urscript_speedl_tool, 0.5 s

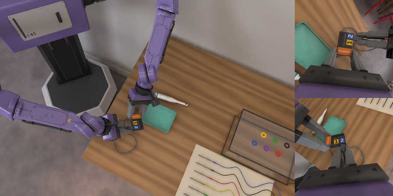R -39 1011 274, 61 78 15, 22 2 -98, 15. L -3 1019 341, -22 83 -51, -91 -36 -21, 44. Camera 1866, 4 93 38, 100 -5 0

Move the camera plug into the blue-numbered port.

speedl(in_tool([-0.011, -0.002, -0.022, -0.06, -0.03, 0.04]), a=5) # right
rq_move(255) # right
speedl(in_tool([0.000, 0.000, 0.000, 0.00, 0.00, 0.00]), a=5) # left
rq_move(163) # left
